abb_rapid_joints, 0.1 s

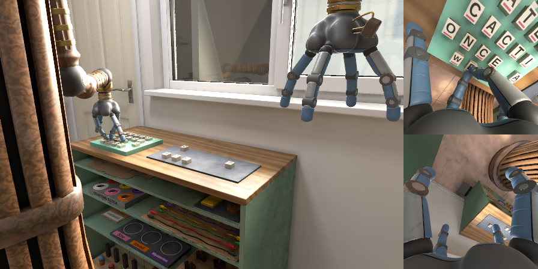R joints 87 87 -121 132 66 -70 -40, 416 -417 320, 0 0 -100, 0 100 0, 195, tips 0 -110 179, 109 0 179, 0 109 179, -109 0 179. L joints 17 2 35 92 -1 -93 129, 377 601 63, 0 0 -100, 100 2 0, 0, tips 0 7 179, 131 0 170, 0 -9 179, -138 0 164. Torso joints 621. Base. Camera -180 -648 419, 66 70 -26, 73 -69 -1
T_ROB_R: MoveAbsJ [87.0,86.8,-120.9,131.7,65.9,-69.8,-40.0], vmax, fine, tool0;
T_ROB_R: g_MoveTo 195.4;
T_ROB_R: Set_thumb [0.0,-109.6,178.9];
T_ROB_R: Set_index [109.4,0.0,179.0];
T_ROB_R: Set_middle [0.0,109.4,179.0];
T_ROB_R: Set_ring [-109.4,0.0,179.0];
T_ROB_L: MoveAbsJ [17.1,1.6,34.6,92.1,-0.8,-93.5,129.2], vmax, fine, tool0;
T_ROB_L: g_MoveTo 0.0;
T_ROB_L: Set_thumb [0.0,6.5,179.2];
T_ROB_L: Set_index [131.3,0.0,169.5];
T_ROB_L: Set_middle [-0.3,-8.7,179.5];
T_ROB_L: Set_ring [-137.8,0.0,163.6];
Set_torso [620.9];
Set_base [0.0,0.0,0.0];

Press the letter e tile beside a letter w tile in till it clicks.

T_ROB_L: MoveAbsJ [17.1,1.6,34.6,92.0,-0.8,-93.3,129.2], vmax, fine, tool0;
T_ROB_L: Set_thumb [0.0,2.8,177.1];
T_ROB_L: Set_index [135.7,0.0,166.0];
T_ROB_L: Set_middle [-0.3,-3.7,176.4];
T_ROB_L: Set_ring [-133.1,0.0,167.3];
Set_base [-0.1,-0.1,0.0];
